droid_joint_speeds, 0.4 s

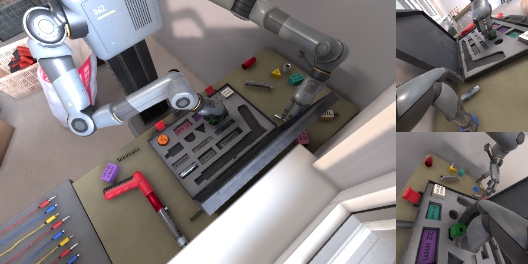R joints 29 24 -52 113 34 -70 9, 468 77 50, 0 0 -100, 50 87 0, 29, tips 16 24 123, 26 70 125, 6 70 124, -14 42 57. L joints 45 46 -24 60 90 -83 -70, 645 326 63, -1 0 -100, -25 97 0, 91, tips 16 7 124, 28 -100 125, 6 -101 125, -13 -40 66. Torso joints 606. Base. Camera 793 -199 758, -39 24 -89, 63 77 -7

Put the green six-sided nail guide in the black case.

[-0.02, 0.00, -0.01, 0.00, -0.03, 0.01, 0.02, 0.85, 0.000, 0.000, 0.000, 0.000, 0.000, 0.000, 0.000, 0.000, 0.000, 0.000, 0.000, 0.000, -0.05, -0.01, 0.00, 0.03, -0.01, 0.03, -0.01, 0.05, 0.000, 0.000, 0.000, 0.000, 0.000, 0.000, 0.000, 0.000, 0.000, 0.000, 0.000, 0.000, 0.000, 0.000, 0.000, 0.000]
